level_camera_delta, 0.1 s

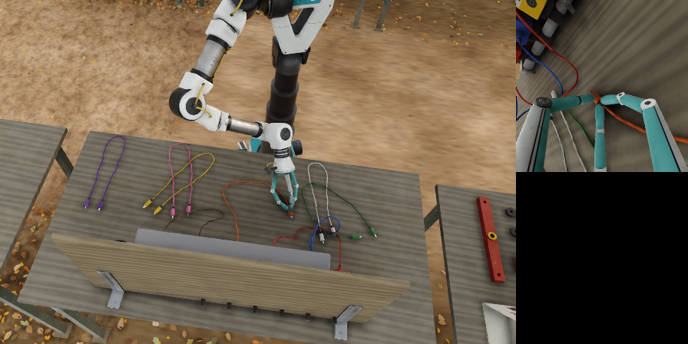R 196 1414 722, 18 71 -68, -18 70 69, 11, tips 0 -21 200, 7 0 197, -7 0 197. Base. Camera 1426, 5 85 53, 100 -5 0

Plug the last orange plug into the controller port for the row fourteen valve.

R500500500500500500506t500500500i481497493m519499493 B500500500
